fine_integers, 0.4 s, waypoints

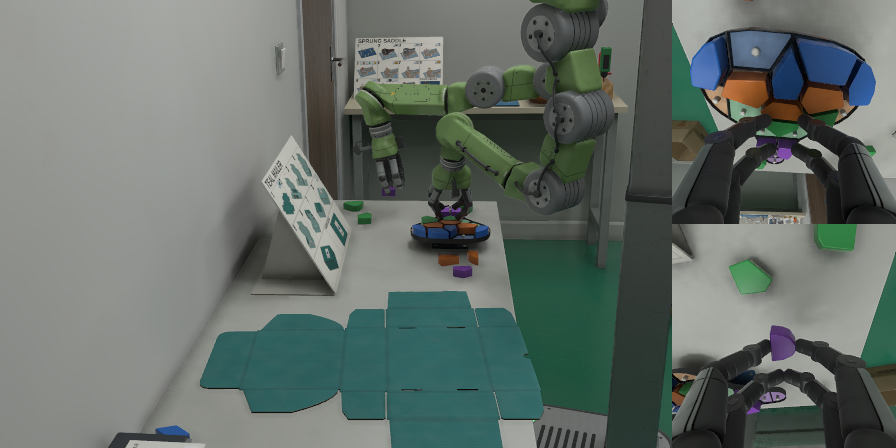R 553 -194 92, -23 -4 -97, 17 -99 0, 22, tips 18 -19 146, 18 19 146, -18 6 142, -18 -6 142. L 364 -54 88, 14 -38 -92, 94 34 0, 28, tips 19 22 149, 18 -22 149, -18 -17 147, -18 17 146. Base. Camera -133 1894 769, 36 -87 -34, -93 -37 -3
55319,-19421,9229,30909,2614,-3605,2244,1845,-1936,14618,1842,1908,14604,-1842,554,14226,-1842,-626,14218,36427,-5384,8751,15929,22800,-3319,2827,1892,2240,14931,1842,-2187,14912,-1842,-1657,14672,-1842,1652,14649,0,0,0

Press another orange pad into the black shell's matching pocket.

55122,-19367,9346,30889,2749,-3622,788,1845,-472,14041,1842,-185,13810,-1842,-252,13813,-1842,116,13894,36308,-5352,8936,15880,22763,-3367,1800,1893,1705,14733,1842,-1744,14682,-1842,-1689,14668,-1842,1679,14645,-2,3,3
